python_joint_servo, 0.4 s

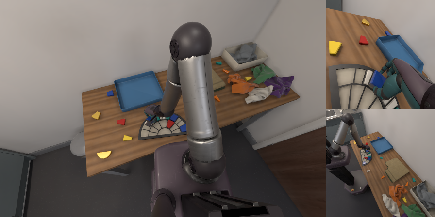R joints -14 44 10 131 -20 -27 -3, 369 201 46, -7 1 -100, 72 69 -4, 27, tips 15 18 124, 15 75 125, 6 45 63, -10 42 56, -22 42 51. Torso joints 755. Base. Camera 9 149 803, 49 -4 -87, -7 -100 0
arm.servo_j([-0.247, 0.763, 0.169, 2.294, -0.354, -0.478, -0.046])
arm.gripper.move(0.027)
arm.move_thumb(0.015, 0.018, 0.124)
arm.move_index(0.015, 0.075, 0.125)
arm.move_middle(0.006, 0.045, 0.063)
arm.move_ring(-0.010, 0.042, 0.056)
arm.move_little(-0.022, 0.042, 0.051)
torso.move(0.755)
base.move(0.000, 0.000, 0.000)

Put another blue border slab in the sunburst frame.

arm.servo_j([-0.223, 0.773, 0.177, 2.291, -0.379, -0.478, -0.050])
arm.gripper.move(0.012)
arm.move_thumb(0.016, 0.032, 0.121)
arm.move_index(0.017, 0.060, 0.122)
arm.move_middle(0.006, 0.044, 0.063)
arm.move_ring(-0.010, 0.043, 0.056)
